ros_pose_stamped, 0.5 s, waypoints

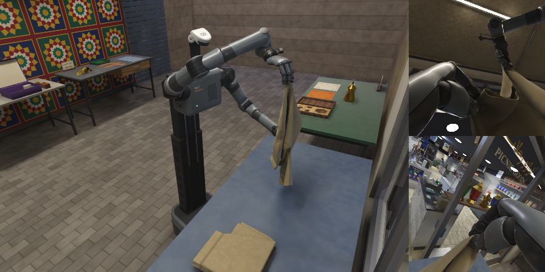R 629 76 687, 48 -4 -87, 80 -38 46, 0, tips 16 40 124, 24 54 125, 6 51 127, -13 48 120. L 573 256 432, 75 -61 26, 21 -16 -96, 0, tips 15 -39 124, 24 -53 126, 6 -52 126, -13 -48 121. Base. Camera 1268 -963 1071, -67 55 -49, 65 76 -5
right_pose: {position: {x: 0.6289, y: 0.0761, z: 0.6868}, orientation: {x: 0.806, y: 0.536, z: 0.197, w: 0.154}}
right_gripper: {position: 0.0000}
right_thumb: {thumb_x: 0.0159, thumb_y: 0.0402, thumb_z: 0.1243}
right_index: {index_x: 0.0240, index_y: 0.0537, index_z: 0.1255}
right_middle: {middle_x: 0.0056, middle_y: 0.0511, middle_z: 0.1267}
right_ring: {ring_x: -0.0126, ring_y: 0.0477, ring_z: 0.1205}
left_pose: {position: {x: 0.5728, y: 0.2558, z: 0.4318}, orientation: {x: -0.257, y: 0.550, z: -0.716, w: 0.344}}
left_gripper: {position: 0.0000}
left_thumb: {thumb_x: 0.0155, thumb_y: -0.0390, thumb_z: 0.1244}
left_index: {index_x: 0.0240, index_y: -0.0533, index_z: 0.1258}
left_middle: {middle_x: 0.0056, middle_y: -0.0524, middle_z: 0.1255}
left_ring: {ring_x: -0.0126, ring_y: -0.0477, ring_z: 0.1212}
base: {forward: 0.0000, left: 0.0000, turn_left: 0.000}

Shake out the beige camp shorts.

right_pose: {position: {x: 0.6286, y: 0.0756, z: 0.6876}, orientation: {x: 0.806, y: 0.537, z: 0.198, w: 0.153}}
right_thumb: {thumb_x: 0.0227, thumb_y: 0.0786, thumb_z: 0.1039}
right_index: {index_x: 0.0220, index_y: 0.0314, index_z: 0.1143}
right_middle: {middle_x: 0.0056, middle_y: 0.0362, middle_z: 0.1186}
right_ring: {ring_x: -0.0122, ring_y: 0.0484, ring_z: 0.1204}
left_pose: {position: {x: 0.5722, y: 0.2577, z: 0.4345}, orientation: {x: -0.257, y: 0.550, z: -0.716, w: 0.344}}
left_thumb: {thumb_x: 0.0227, thumb_y: -0.0778, thumb_z: 0.1035}
left_index: {index_x: 0.0220, index_y: -0.0292, index_z: 0.1145}
left_middle: {middle_x: 0.0056, middle_y: -0.0399, middle_z: 0.1191}
left_ring: {ring_x: -0.0131, ring_y: -0.0476, ring_z: 0.1212}
